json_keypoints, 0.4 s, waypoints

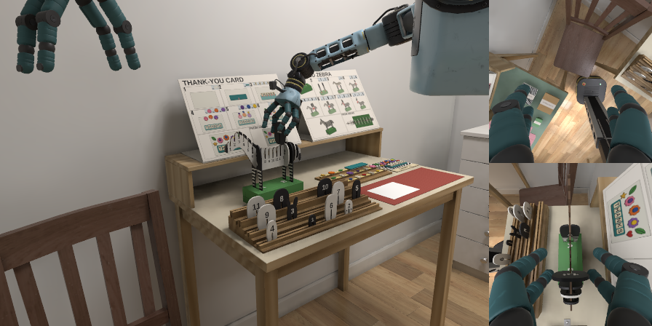R 521 -387 240, 26 44 -86, 87 -50 0, 65, tips 19 -41 131, 19 40 131, -19 34 131, -19 -34 131. L 497 319 447, 0 0 -100, 0 -100 0, 112, tips 19 66 131, 19 -66 131, -19 -66 131, -19 66 131. Base. Camera 107 634 427, 45 -85 -26, -89 -45 -4
{"right": {"points": [490.5, -440.3, 343.3, 484.6, -366.2, 240.0, 557.8, -408.3, 240.1], "thumb": [18.6, -40.7, 131.3], "index": [18.6, 40.0, 130.8], "middle": [-18.6, 33.9, 131.4], "ring": [-18.6, -34.0, 131.5]}, "left": {"points": [497.5, 319.1, 566.9, 497.3, 253.2, 446.9, 497.2, 384.9, 446.8], "thumb": [18.6, 66.1, 131.0], "index": [18.6, -66.1, 131.0], "middle": [-18.6, -66.1, 131.0], "ring": [-18.6, 66.1, 131.0]}, "base": [0.0, 0.0, 0.000]}

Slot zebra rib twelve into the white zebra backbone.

{"right": {"points": [491.8, -440.7, 324.3, 484.2, -366.0, 221.6, 558.1, -407.7, 220.9], "thumb": [18.6, -40.8, 131.3], "index": [18.6, 40.3, 130.8], "middle": [-18.6, 26.1, 130.5], "ring": [-18.6, -26.2, 130.5]}, "left": {"points": [497.5, 319.3, 566.9, 497.2, 253.1, 447.1, 497.1, 384.8, 446.8]}, "base": [0.0, 0.1, 0.000]}
